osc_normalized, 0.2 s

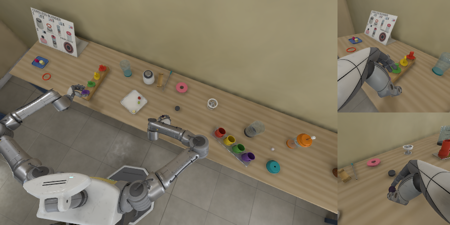R 622 -256 91, 59 28 -76, 43 -90 1, 7, tips 16 34 134, 17 68 136, 7 47 75, -11 45 65. L 699 343 182, 44 -47 -77, -74 -68 0, 51, tips 13 -17 134, 25 -84 136, 7 -85 136, -11 -85 131. Base. Camera 173 -336 1365, 36 3 -93, 14 -99 2

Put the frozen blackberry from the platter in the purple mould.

[-0.087, -0.278, 0.032, 0.006, -0.001, -0.112, 1.00, 0.000, 0.000, 0.000, 0.000, 0.000, 0.000, 0.000, 0.000, 0.000, 0.000, 0.000, 0.000, 0.000, 0.000, 0.000, 0.000, 0.000, 0.000, 0.01, 0.000, 0.000, 0.000, 0.000, 0.000, 0.000, 0.000, 0.000, 0.000, 0.000, 0.000, 0.000, 0.000, 0.000, 0.000]
